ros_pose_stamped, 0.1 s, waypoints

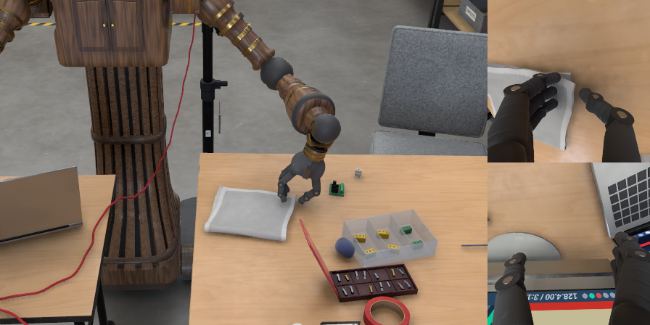R 661 -452 115, 0 0 -100, 0 100 0, 126, tips 0 -75 145, 23 74 147, 0 74 147, -23 74 147. L 494 509 26, -7 -27 -96, 25 93 -28, 32, tips 0 25 145, 23 -21 146, 0 -25 146, -23 -24 147. Camera 1901 248 1085, -83 7 -56, 7 100 3
right_pose: {position: {x: 0.6608, y: -0.4520, z: 0.1147}, orientation: {x: 0.000, y: -1.000, z: 0.000, w: 0.000}}
right_gripper: {position: 0.1261}
right_thumb: {thumb_x: 0.0000, thumb_y: -0.0753, thumb_z: 0.1451}
right_index: {index_x: 0.0230, index_y: 0.0736, index_z: 0.1467}
right_middle: {middle_x: 0.0000, middle_y: 0.0736, middle_z: 0.1467}
right_ring: {ring_x: -0.0230, ring_y: 0.0736, ring_z: 0.1467}
left_pose: {position: {x: 0.4938, y: 0.5094, z: 0.0262}, orientation: {x: -0.128, y: -0.982, z: 0.140, w: 0.017}}
left_gripper: {position: 0.0323}
left_thumb: {thumb_x: 0.0000, thumb_y: 0.0250, thumb_z: 0.1450}
left_index: {index_x: 0.0230, index_y: -0.0208, index_z: 0.1464}
left_middle: {middle_x: 0.0000, middle_y: -0.0250, middle_z: 0.1465}
left_ring: {ring_x: -0.0230, ring_y: -0.0235, ring_z: 0.1465}

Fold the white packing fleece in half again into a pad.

right_pose: {position: {x: 0.6606, y: -0.4520, z: 0.1156}, orientation: {x: 0.000, y: -1.000, z: 0.000, w: 0.000}}
left_pose: {position: {x: 0.4934, y: 0.5127, z: 0.0413}, orientation: {x: -0.128, y: -0.981, z: 0.141, w: 0.017}}
left_gripper: {position: 0.0405}
left_thumb: {thumb_x: 0.0000, thumb_y: 0.0301, thumb_z: 0.1447}
left_index: {index_x: 0.0230, index_y: -0.0277, index_z: 0.1466}
left_middle: {middle_x: 0.0000, middle_y: -0.0281, middle_z: 0.1463}
left_ring: {ring_x: -0.0230, ring_y: -0.0285, ring_z: 0.1464}
